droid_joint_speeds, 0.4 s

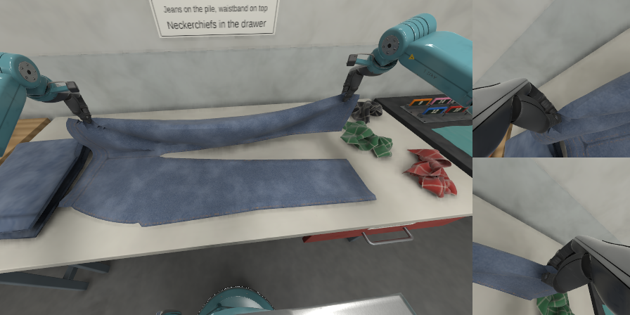R joints 100 52 -79 66 -116 71 -144, 658 -448 1041, 0 0 -100, 93 -36 0, 0, tips 16 42 123, 19 56 125, 5 56 124. L joints 77 39 -34 57 39 -77 17, 681 447 1000, 0 0 -100, -96 -29 0, 0, tips 18 -44 123, 18 -56 125, 5 -53 124. Torso joints 275. Base. Head -6 48. Camera 160 -8 1328, 67 -7 -74, -11 -99 0

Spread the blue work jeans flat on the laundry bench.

[-0.32, -0.06, 0.58, 0.00, -0.29, 0.20, -0.11, 1.00, 0.000, 0.000, 0.000, 0.000, 0.000, 0.000, 0.000, 0.000, 0.000, 0.00, 0.00, 0.00, 0.00, 0.00, 0.00, 0.00, 1.00, 0.000, 0.000, 0.000, 0.000, 0.000, 0.000, 0.000, 0.000, 0.000, 0.000, 0.000, 0.000, 0.000, 0.00, 0.00]
